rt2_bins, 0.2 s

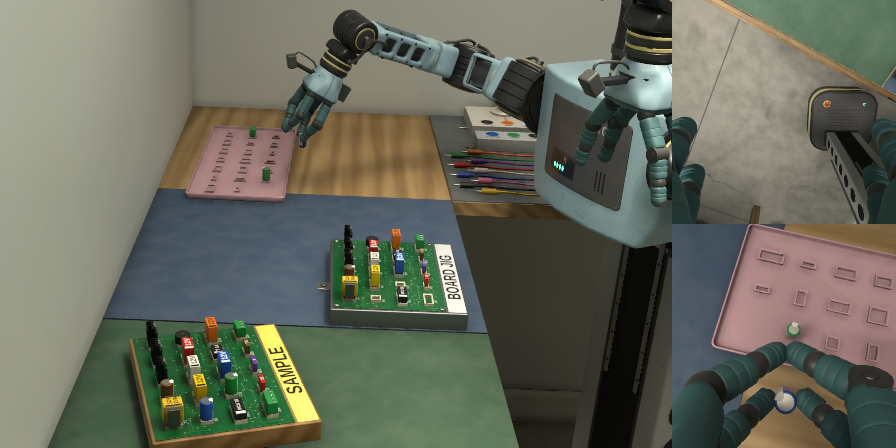R 408 -502 117, 48 -12 -87, -23 -97 1, 0, tips 19 -5 131, 19 8 131, -19 15 131, -19 -13 131. L 402 402 355, 0 0 -100, 0 -100 0, 112, tips 19 66 131, 19 -66 131, -19 -66 131, -19 66 131. Base. Camera 1200 1217 755, -42 -81 -40, -90 44 5

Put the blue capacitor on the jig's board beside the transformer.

0 136 161 127 128 128 157 255 128 128 128 128 128 128 128 128 128 128 128 128 128 128 128 128 128 128 0 128 128 128 128 128 128 128 128 128 128 128 128 128 128 128
